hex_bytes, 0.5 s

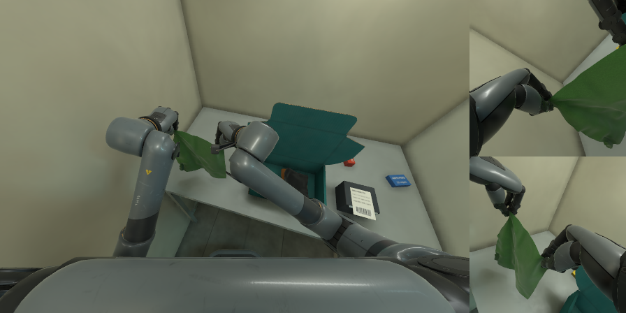R -51 415 347, -34 93 12, -21 -20 96, 0, tips 16 39 125, 24 52 125, 6 51 125, -14 42 56. L -219 393 395, -21 90 38, -25 33 -91, 0, tips 14 -41 124, 24 -52 125, 6 -50 125, -13 -48 121. Base. Head 0 54. Camera 679, 0 81 58, 100 0 0

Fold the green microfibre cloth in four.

8687C477F80B6EA792FFF80080080080080080080080080080080080078987B85F7AE84956AFF5800800800800800800800800800800800800800800800800800
